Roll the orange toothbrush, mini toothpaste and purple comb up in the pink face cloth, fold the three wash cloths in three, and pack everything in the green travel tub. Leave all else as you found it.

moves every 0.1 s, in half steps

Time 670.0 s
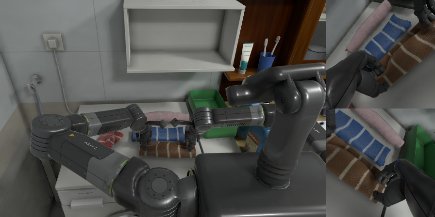C536 R535684442499599486492514599027t515526624i521568625m504568626r487568622l473570609e617624419 L488684441499599486480486403026t515474624i521433625m504433625r487432622l472431609e432609369

R501498502 L502498501502500501500
R502500507502500501500 L502498507
R504502516504500499500 L504500516502500499500
R504504524504500499500 L505502522504500499500
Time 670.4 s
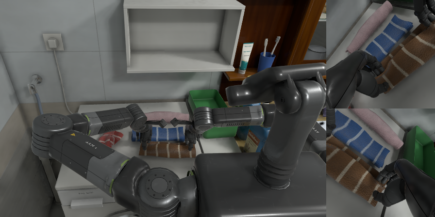C536 R535685445499599488492512599027t515526624i521568625m504568626r487568622l473570609e617624419 L488684443500599487480487403026t515474624i521433625m504433625r487432622l472431609e432609370

R503504528504500499500e494494500 L505504528506500500500
R505504530504500499500 L505504530
R504502532506500502500 L504504532504500501500
R504502532 L505504530504500501500
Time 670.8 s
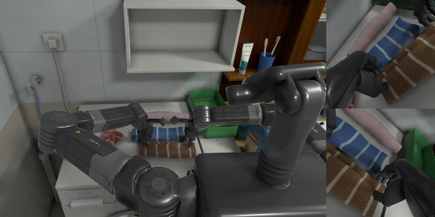C536 R535686452499600491492509599026t515526624i521568625m504568626r487568622l473570609e616624419 L489686450500600490480490403026t515474624i521433625m504433625r487432622l472430609e434610374

R505498528504500501500 L503500528504500499500
R504492524504500499500 L504492524506500500500e509496513
R504482516506500500500 L504480517506500500500e505488505
R502472507506500500500 L502470507506500500500
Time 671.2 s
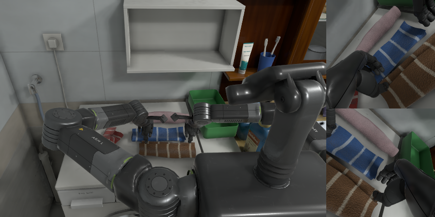C536 R536684457500600494492506599026t515526624i521568625m504568626r487568622l473570609e616623419 L489684455500600494480494402026t515474624i521433625m504433625r487432622l472430609e436609377

R501466496506500500500 L501466496506500500500
R502468486506500500500 L500468485506500502500
R501468482 L501468482504500501500
R501468482504500501500 L501468480504500499500
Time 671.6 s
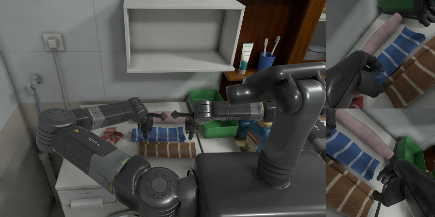C536 R536678454500600498492502600026t515526624i521568625m504568626r487568622l473570609e617620419 L489678453500600497480497402026t515474624i521433625m504433625r487432622l472430609e434608374

R501470482504500501500 L501470482
R503474482504500499500 L501472482504500501500
R502480486 L502480486
R500486492 L502486492
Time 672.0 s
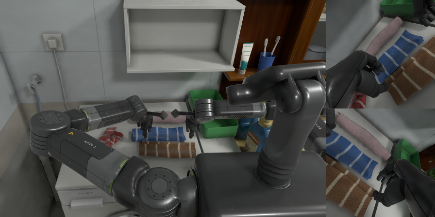C536 R536673451500600500492500600026t515526624i521568625m504568626r487568622l473570609e617618420 L489673450500600500480500402026t515474624i521433625m504433625r487432622l472430609e432607370

R501492496
hold
hold
hold
R506496500t500494501i500506500m500506500r500507500l500506500 L496496493502498499500t500506500i500494500m500494500r500494500l500494500
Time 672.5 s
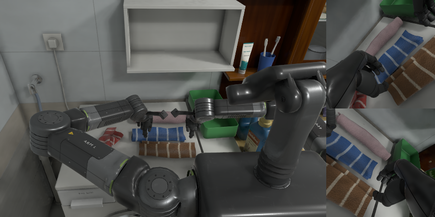C536 R536673451500600500492500600026t515526624i521568625m504568626r487568622l473570609e617617420 L489673450500600500480500402026t515474624i521433625m504433625r487432622l472430609e432607369

R514494502t500491501i500509500m500509500r500510500l500510500 L485494488502496499500
R524488504e521488499 L470494480504494499500
R533486509498498499500t500495500e527486499 L459492473504492499500
R540484512496498501500e536488497 L449490466506488500500l500499500
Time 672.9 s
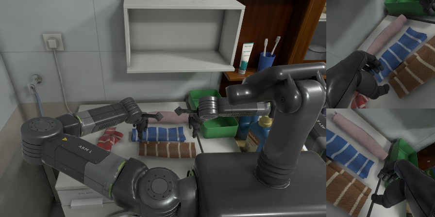C536 R540671453500600499491501600043t515518625i521576626m504576626r487577622l473579609e621615419 L483672447501600502484503401038t515479624i521427625m504427626r487426622l472425609e428608362

R542484513496498501500 L445490465506488500500
R544484513496496499500 L443492465506488500500
R544488515496496499500 L443494465506488500500
R543492517496498501500 L443500467506490500500
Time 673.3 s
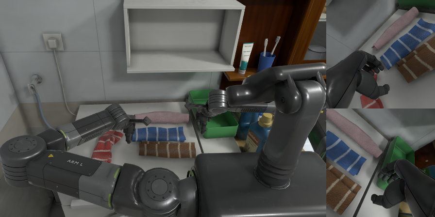C536 R548668456500600496489504599044t515517625i521576626m504577626r487577622l473579609e630614418 L470671439501600507493508401038t515480624i521427625m504427626r487426622l472424609e423612348

R543496519496498501500 L444504469506490500500
R544498522496498499500 L444508469506490502500
R542500521496498499500 L442508468506490502500
R542500521496498499500 L442510468508492500500
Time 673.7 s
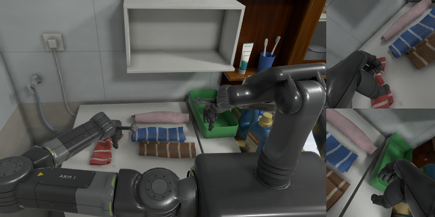C536 R557668461501600493487507599044t515517625i521576626m504577626r487577622l473579609e637614417 L458672433500599512500512401038t515480624i521427625m504427626r487426622l472424609e421615334

R544500522496498499500 L442510468508492500500
R542500521496498499500e527494491 L446514469506490502500
R542500521496498501500 L453520473506490502500
R542500521496498501500 L462530480506494500500
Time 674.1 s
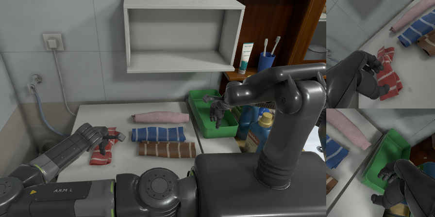C536 R566669465501599490486510598044t515517625i521576626m504577626r487577622l473580609e642614415 L446676427499598517507517402038t515480624i521427625m504427626r487426622l472424609e422618322

R536500520496498499500 L473536485504496499500e506510479
R527500515 L484532490502498501500e503508490
R516498508498498499500 L495520497e501504498
R510498503 L501510498
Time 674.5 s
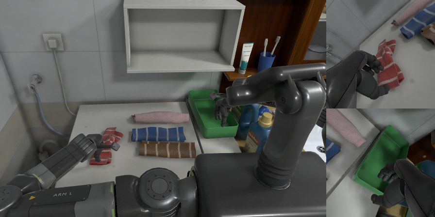C536 R571669469502599488485513598044t515517625i521576626m504577626r487577622l473580609e645614414 L442683425499598519508519402038t515480624i521427625m504427626r487426622l472424609e422620319

hold
L502498499
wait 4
L502496501
L502496501502500501500
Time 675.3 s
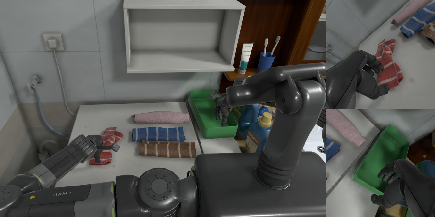C536 R572669469502599487484513598044t515517625i521576626m504577626r487577622l473580609e645615414 L442683425499598519508519402038t515480624i521427625m504427626r487426622l472424609e422620320

hold
hold
R501510498 L502504499t500502500i500499500m500499500r500498500l500498500
R501522498 L503510497
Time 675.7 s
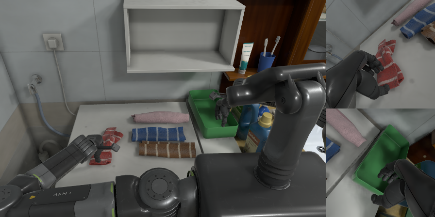C536 R571670469502599488484513598044t515517625i521576626m504577626r487577622l473580609e645615414 L442683425498598520508520402038t515480624i521427625m504426626r487426622l472424609e422620320

R502532499 L505516495i500499500l500499500
R502534499 L505518495m500499500
R502538499 L505520495
R502538499 L503520497
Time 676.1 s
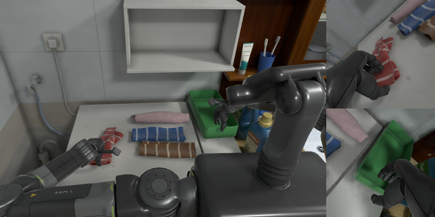C536 R571677469502599487484513598044t515517625i521576626m504577626r487577622l473580609e645619414 L443688425498598520508520402041t515481624i521426625m504425626r487424622l472423609e422619321

R502534499 L502516501
R501526498 L502512501
R501514498e498500501 L502506501
hold
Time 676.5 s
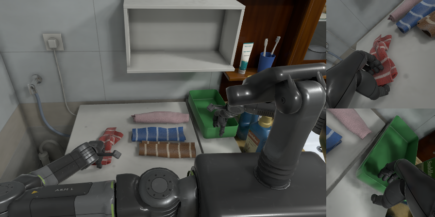C536 R571683469502599487484513598044t515517625i521576626m504577626r487577622l473580609e645622414 L443691425498598520508520402041t515482624i521426625m504425625r487424622l472423609e422619322

R502496499
hold
Rt500505500i500497500m500497500r500496500l500497500 Lt500497500i500502500m500503500r500504500l500503500
Rt500507500i500495500m500494500r500494500l500495500 Lt500495500i500504500m500505500r500506500l500505500
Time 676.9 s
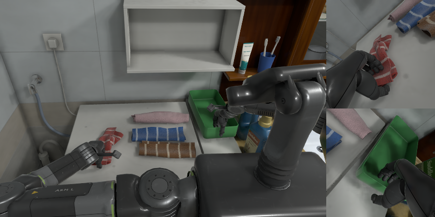C536 R571683469502599487484513598041t515519625i521575626m504575626r487576622l473578609e645621414 L443691425498598520508520402039t515481624i521426625m504426625r487426622l472424609e422619322

Ri500495500l500495500 L502500499502500501500m500505500l500505500
Rt500505500i500494500m500494500r500494500l500495500 L502498499504500501500t500496500i500504500m500505500r500506500l500505500
Rt500505500i500494500m500494500r500494500l500495500 L502498499506500500500t500496500i500504500m500505500r500506500l500505500e499496496
Ri500494500m500494500r500494500l500495500 L502498499508500500500i500504500m500505500r500506500l500505500e499494498
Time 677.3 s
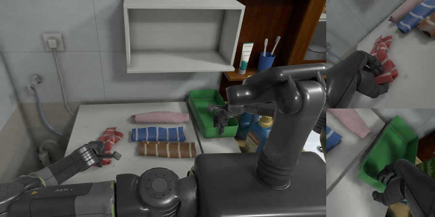C536 R571683469502599487484513598027t515526625i521568626m504568626r487568622l472572609e645621414 L443691425498597523508523403029t515475624i521431625m504432626r487433622l472431609e422619322

Rt500505500i500494500m500494500r500494500l500495500 L501500496510500501500t500496500i500504500m500506500r501506499l500505500e501496496
Rt500505500i500494500m500494500r500494500l500495500 L503500497508500500500t500496500i500504500m500506500r501506499l500505500
Rt500505500i500494500m500494500r500494500l500495500 L501500498508500502500t500496500i500505500m500506500r500506500l500505500
Rt500505500i500494500m500494500r500494500l500495500 L500500500508500502500t500496500i500505500m500506499r500505500l500505500
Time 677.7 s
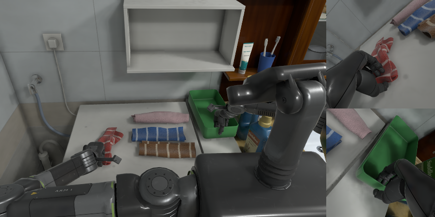C536 R571683468502599487484513598014t516531625i521561626m504560626r487561622l472566609e645621414 L443691425497596529508529405021t515472624i521436625m504437626r487440622l472437609e422619320

Rt499505500i500494500m500494500r500494499l500495500 L501500498508498500500t500495500i500505500m500507499r500505500l500505500
Rt499505500i500494500m500494500r500494499l500495500 L501500498508498500500i500505500m500507499r500506500l500505500
Rt500505500i500494500m500494500r500494500l500495500 L501500498508500500500t500495500i500505500r500505500l500505500
Rt500506500i500494500m500495500r500495500l500495500 L501500498508500500500t499495500i500506500m500507499r500505500l500505500e499498498
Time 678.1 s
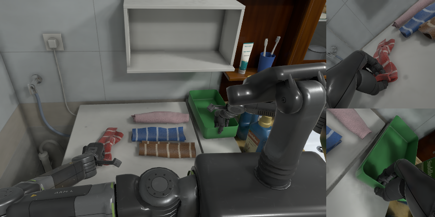C536 R571683469502599487484513598002t515537625i521554626m504554626r487554622l472559609e645621414 L443691425497594535508535407012t516468625i521440626m504442626r487446622l472443609e422619319

Rt500506499m500496499l500495500 L501500498508500502500t499495500i500506500r500506500l500505500e500496500
Rt500504499i500497499m500498499r500494500l500492500 L502500499506500502500t499494499i500507499m500507499r500506500l500505500e498496501
Rt501510496i499495497m500497498l501492500 L502500499504500501500t499493499i500508499m500502499l500505500e499498502
Rt502516493i499492496m500496497r501497499 Lt499497499i500508499l500505500
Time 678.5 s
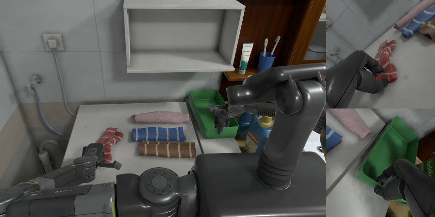C536 R571683468502599487484513598000t515537625i521552625m504552626r486550623l472551609e645621414 L443690425497592539508539408006t516466625i521444627m504445626r487451622l472449609e422619319

Rt502518493r501496498 Li500508498
Rm500496498l500499500 Lt500492498i500506498m501505499
Ri499492497r501497499 Lt500485495i499508496m501506498
Lt501480493i499511495m500507497
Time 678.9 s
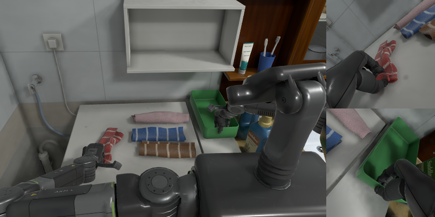C536 R571683469502599487484513598000t515538624i521552625m503552625r487550622l472549609e645621414 L443690425497592539508539408004t516465625i521446626m504446626r487452622l472451609e422619319

Rr501497499 Lm500506497
L501500498t501482494
L502492494
L503484488500498500500i498511496
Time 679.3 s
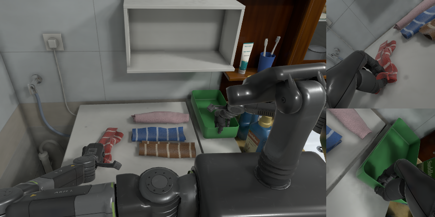C536 R571683469502599487484513598000t515538624i520552625m503551625r487550622l472549609e645621414 L443690424497592539508539408003t516464624i522446626m504446626r487452622l472451609e422619318

L504480485
L504478485500498500500
L504476486500498500500
L503478488
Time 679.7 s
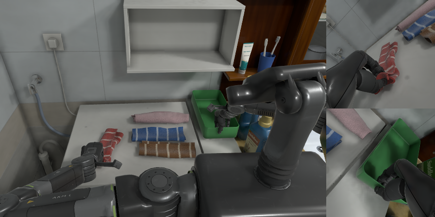C536 R571683469502599487484513598000t515538624i520552625m503551625r487550622l472549609e645621414 L443686421496592539510539408002t516463624i521446626m504446626r487452622l472451609e423618314

L504486493
L503494497
hold
hold
Rt501517494i500492497m501497499r501496498
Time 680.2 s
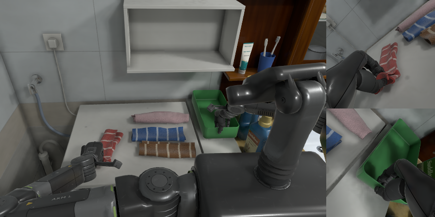C536 R571683469502599487484513598000t515538624i520552625m504551625r487550622l472549609e645621414 L444685421496592539510539408002t516463624i521446626m504446626r487452622l472451609e423618312

hold
L503498497500498500500
L505498495498496499500
L510498492496492499500
L515498489494490498500
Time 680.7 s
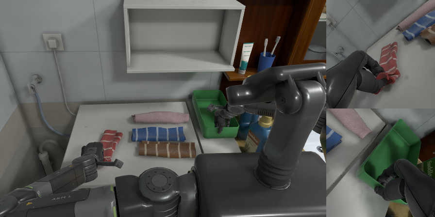C536 R571683469502599487484513598000t515538624i521552626m504552625r487549622l472549609e645621414 L444685420496593537513538408002t515463624i521446626m504446626r487452622l472451609e423618312

L520498487492486500500
L525500484488482499500
L528500480486478496500
L532500479486476496500
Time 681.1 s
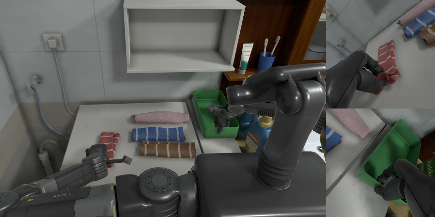C536 R571683469502599487484513598000t515538624i521552626m504552625r487549622l472549609e645621414 L449685416493595529525530408002t515464624i521446626m504446626r487452622l472451609e423617315

L536500482486476496500
L539500485486476496500
L542500490489474495500
L545498493489474495500
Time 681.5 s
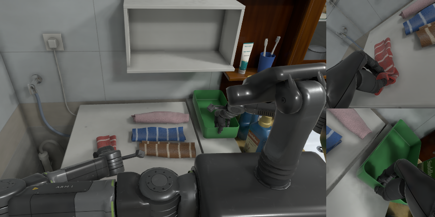C536 R571683469502599487484513598000t515538624i521552626m504552625r487549622l472549609e645621414 L456686413492598519542521412002t515464624i521446626m504446626r487452622l472451609e422618325

L547498494489474495500
L547498494489474495500
L547500496489474495500
L549498496489474495500
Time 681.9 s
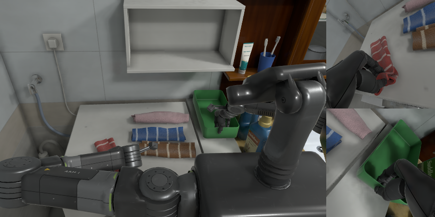C536 R571683469502599487484513598000t515538624i521552626m504551625r488549622l472549609e645621414 L466686412493599510559512420002t514464624i521446626m504446626r487452622l472451609e422618342

L552498497491474496500e519498594
L555498496493476496500e525494593
L556496498495478497500
L558496500497476495500
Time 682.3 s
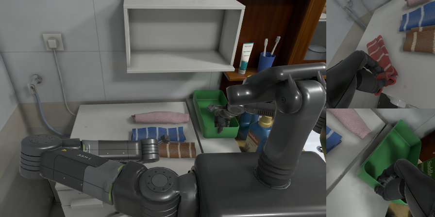C536 R571683469502599487484513598000t515538624i521552626m504551625r488549622l472549609e645621414 L477686411496600504573506432002t514464624i521446626m504446626r487452622l472451609e428618362

L560498501497476495500
L560498499497476495500
L560498499497478497500
L560498501495478497500e554508570
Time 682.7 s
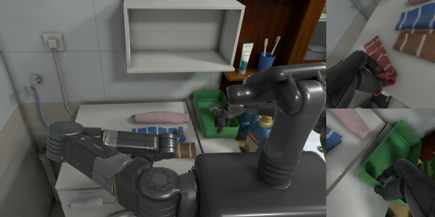C536 R571683469502599487484513598000t515538624i521552626m504551625r488549622l472549609e645621414 L490686412498600502584502445002t514464624i521446626m504446626r487452622l472451609e438621379

L560498501495482495500e558496565
L559498503497484495500e555484560
L560500501497488495500e556484554
L559498503497490495500e556482548
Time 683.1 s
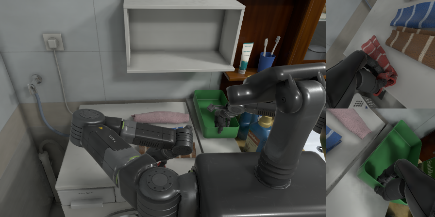C536 R572683469502599487484513598000t515538624i521552626m504551625r488549622l472549609e645621414 L502686412502600499590498456002t514464624i521447626m504446626r487452622l472451609e450619392

L559498503498490493500e555478543
L559500503498490493500e560478540
L557500502498490493500e557476535
L557500504497492495500e554478532
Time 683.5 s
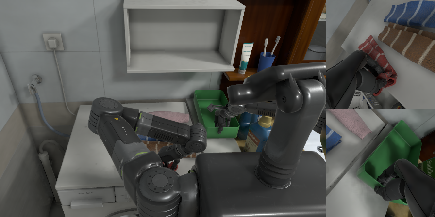C536 R572683469502599487484513598000t515538624i521552626m504551625r488549622l472549609e645621414 L515686413506600498592493463002t513464624i521447626m504446626r487452622l472451609e462614401

L556502506497496495500e551490528
L556504508499498496500
L548504506499500496500
L542504505499500496500
